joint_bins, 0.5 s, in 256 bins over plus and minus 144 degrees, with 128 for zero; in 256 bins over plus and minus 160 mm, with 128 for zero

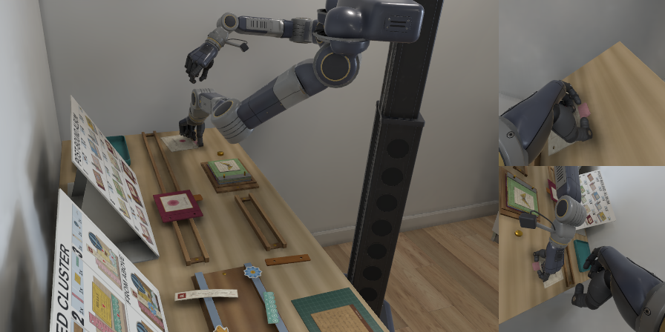R joints 63 82 -85 91 105 -56 -61, 539 -222 203, 34 -1 -94, 25 97 8, 20, tips 16 23 106, 17 72 107, 6 44 74, -10 40 66, -21 39 59. L joints -7 56 -73 53 50 -44 5, 527 -166 -5, 0 -1 -100, -59 81 -1, 18, tips 17 -23 106, 17 -68 107, 6 -44 74, -10 -40 66, -21 -39 60. Torso joints 590. Base. Camera 134 1258 639, 12 -89 -44, -99 -16 4

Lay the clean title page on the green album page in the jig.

128 128 128 128 128 128 128 51 128 128 128 128 128 128 128 128 128 128 128 128 128 128 128 128 128 128 128 128 128 128 51 127 130 128 128 133 129 128 128 128 128 128 128 128 128 128 128 128 128 128
